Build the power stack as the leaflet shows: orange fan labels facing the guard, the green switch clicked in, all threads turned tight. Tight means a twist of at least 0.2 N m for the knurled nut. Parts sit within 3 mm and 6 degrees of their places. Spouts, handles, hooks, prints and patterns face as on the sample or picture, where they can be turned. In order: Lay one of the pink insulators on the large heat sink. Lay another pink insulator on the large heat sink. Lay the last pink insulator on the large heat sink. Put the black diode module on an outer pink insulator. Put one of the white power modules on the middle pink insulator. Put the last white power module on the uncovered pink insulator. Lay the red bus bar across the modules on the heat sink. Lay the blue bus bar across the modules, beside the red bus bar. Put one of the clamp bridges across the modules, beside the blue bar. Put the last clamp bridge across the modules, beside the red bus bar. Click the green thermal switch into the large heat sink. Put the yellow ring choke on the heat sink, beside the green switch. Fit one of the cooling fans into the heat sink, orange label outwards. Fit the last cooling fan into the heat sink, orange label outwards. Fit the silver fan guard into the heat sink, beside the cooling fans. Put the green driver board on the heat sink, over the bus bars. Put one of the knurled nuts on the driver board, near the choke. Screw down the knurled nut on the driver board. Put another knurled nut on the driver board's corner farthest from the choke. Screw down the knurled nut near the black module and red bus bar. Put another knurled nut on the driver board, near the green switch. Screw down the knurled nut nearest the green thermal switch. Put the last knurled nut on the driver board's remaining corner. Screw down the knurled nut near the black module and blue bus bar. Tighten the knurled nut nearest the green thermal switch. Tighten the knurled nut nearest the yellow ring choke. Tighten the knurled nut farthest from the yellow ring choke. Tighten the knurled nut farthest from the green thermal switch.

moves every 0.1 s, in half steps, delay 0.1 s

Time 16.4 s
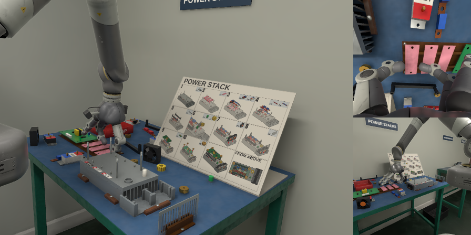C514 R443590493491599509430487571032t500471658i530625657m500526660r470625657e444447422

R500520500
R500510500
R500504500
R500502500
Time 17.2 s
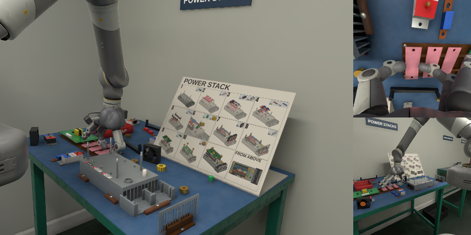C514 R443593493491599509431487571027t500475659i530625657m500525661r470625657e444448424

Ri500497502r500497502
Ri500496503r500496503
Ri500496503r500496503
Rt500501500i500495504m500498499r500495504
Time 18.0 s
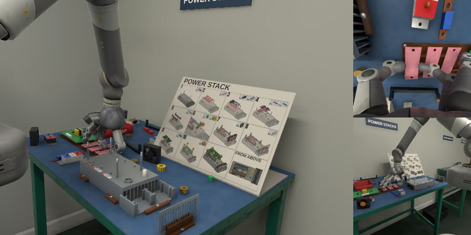C514 R443593493491599509431487571028t500473658i530617663m500524660r470617663e444448424

R500492498
R500486496i500499501r500499501
R504464490
R508438478
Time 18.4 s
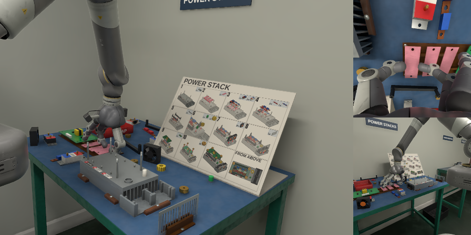C514 R444589492491599509430487571027t500474658i530616664m500524660r470616664e444445421

R513422458
R517416440502500502500t500501499
R523420426
R527428418500500504500
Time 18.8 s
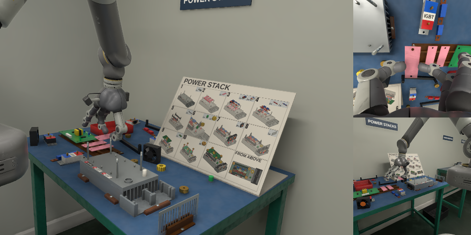C514 R448571480491599511431486571026t500474658i530615664m500524660r470615664e440432404

R525450418500500504500t500501500
R525474418500500504500
R525494418502500504500
R525510418
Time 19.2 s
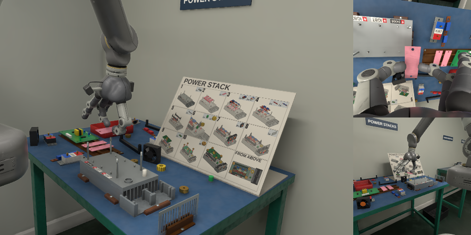C514 R453564461489599513431483570026t500474658i530615664m500524660r470615664e436425388

R525530420500500502500
R523546428500500502500
R517554444500500502500
R513552460500500502500
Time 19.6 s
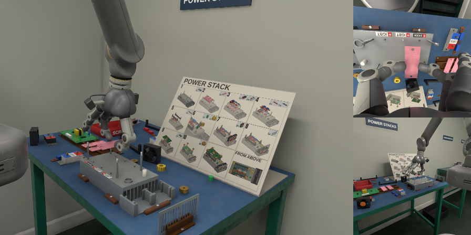C514 R458573446487598514431481570026t500474658i530615665m500524660r470615664e441426383

R506536478
R502518492
hold
R500502500
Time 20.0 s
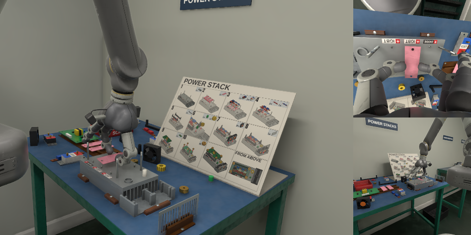C514 R459578443486598514431481570026t500474658i530615665m500524660r470615665e445428384

hold
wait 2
R500500502
R500502502
R500508502
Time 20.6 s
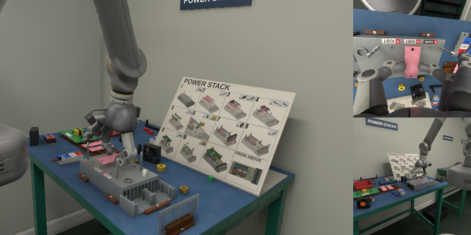C514 R459578443487598513431481570026t500474658i530615665m500524660r470615665e446428384

R500512500
R500514500
R498512500
R498508500
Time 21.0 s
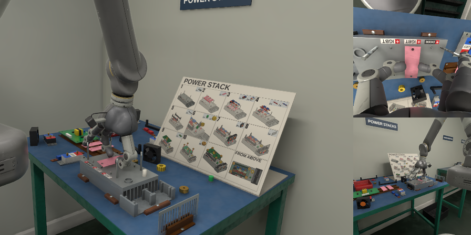C514 R459581443486598513431481570026t500474658i530615665m500524660r470615665e448429386

R500504500
Rm500499500
Rt500499500m500501500
Rt500497500m500502500
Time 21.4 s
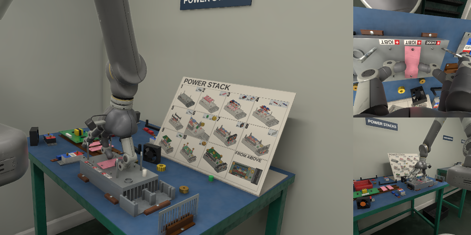C514 R459582443486598514431481570026t500474658i530615664m500524660r470616664e448430386

Rm500503500
hold
hold
hold
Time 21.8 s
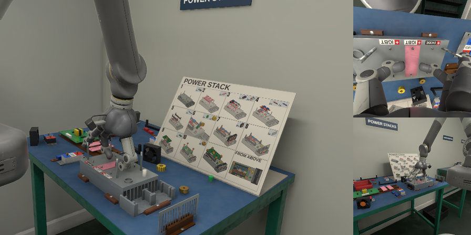C514 R459582443487598514431481570032t500471658i530615664m500527660r470616664e448430386

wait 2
R500494500
R498484502
R496464510i500501499r500501499
R490446522i500505496r500505496
R481440548i500507494r500507495
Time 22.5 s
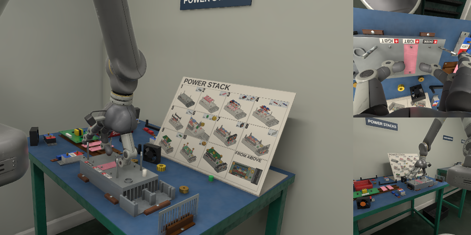C514 R458576445487598514431481570032t500471658i530616664m500527660r470616664e442426384

R471444572498500498500i500507494r500507495
R462464591496500498500i500505496r500505496
R458482603496500498500
R456494609498500498500
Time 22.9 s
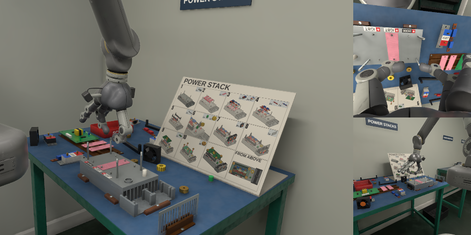C514 R451566462488599512431483571032t500471658i530624658m500527660r470623658e437426392

R456500609500500498500r500501499
R456506607498500498500
R456514605498500498500
R460532593500500496500
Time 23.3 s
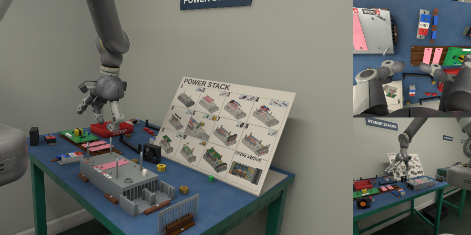C514 R441566486490599509431486571032t500471658i530624657m500527660r470623658e438434409

R469548575r500502498
R479562550
R492570528
R498564510
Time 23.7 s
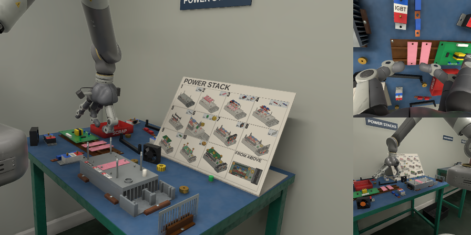C514 R435578501491599508431488571033t500471658i530624657m500527660r470623659e438444423

R500552500
R500534496500500500500
R502516498
hold
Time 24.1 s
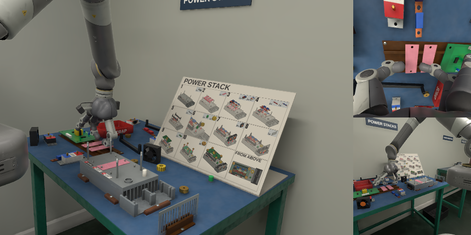C514 R434588502491599508431488571033t500471658i530624657m500527660r470623659e440449427

hold
hold
hold
hold
R498504500
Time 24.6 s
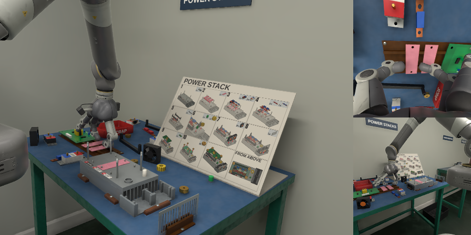C514 R435588502491599509431488571033t500471658i530624657m500527660r470623659e440448427

R498510502
R500518502
R502522500
R500520500
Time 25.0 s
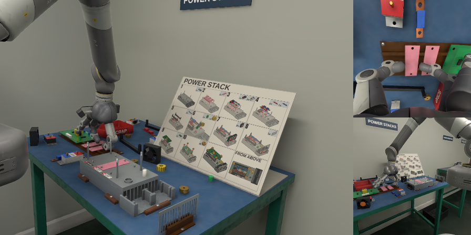C514 R435592502491599508431488571033t500471658i530624657m500527660r470623659e440451429

R500512500
hold
hold
Rt500504500m500496500r500502498
R500500500t500505500m500495500
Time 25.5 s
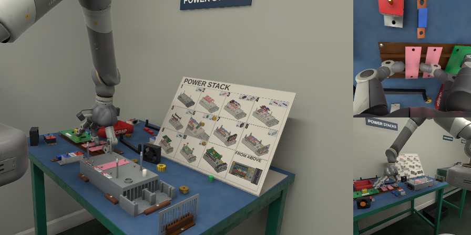C514 R435593502491599509431488571031t500471658i530624657m500526660r470623659e440451430

Rm500495500
Rt500499500m500499500
Rt500499499i500497502m500498498r500501499
Ri500496504r500499500
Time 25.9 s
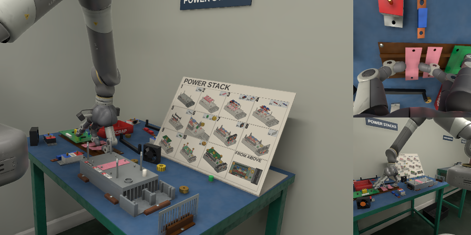C514 R435593502491599509431488571028t500473658i530623658m500524660r470622660e440451430

Rt500501500i500494505m500497499r500499501
Ri500495504
Rm500498500r500501499
Ri500497502
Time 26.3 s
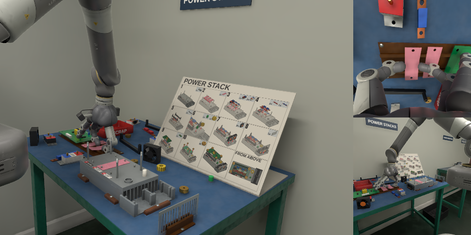C514 R435593502491599509431488571028t500473658i530617663m500524660r470620662e440451430

R500498500
R500496500m500498499r500499501
R500494498t500501499r500498502
R500488496
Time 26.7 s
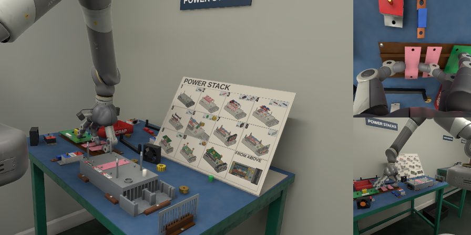C514 R435592502491599509431488571027t500473658i530615664m500523660r470619662e440451429

R504466486500500498500m500498499r500500499
R511442470t500501500
R517424444498500498500
R523418418494500496500
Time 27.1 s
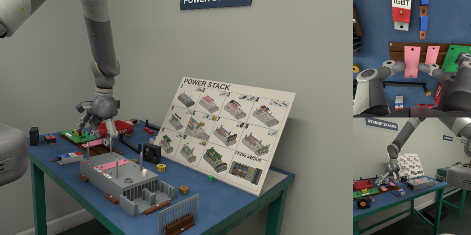C514 R437581495493599508431489571026t500473658i530615664m500523660r470614666e438442420

R530420400494500496500
R534430391492500496500
R536454387492500494500
R534476391492500494500
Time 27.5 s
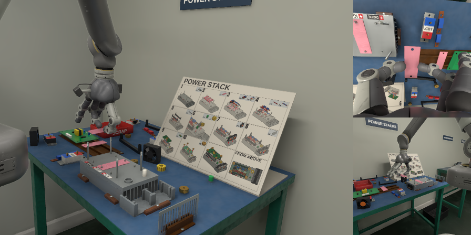C514 R444566471497600505430495572026t500473658i530615664m500523660r470614666e432427399

R530490402492500496500
R525500418492500498500
R517508446
R510514472496500498500
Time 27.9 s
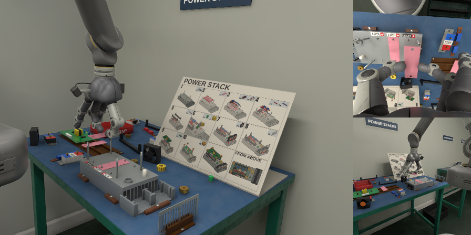C514 R450565453499600501430499572026t500473658i530615664m500523660r470613666e428423390

R504530488
R500546496
R500554500
R500550500
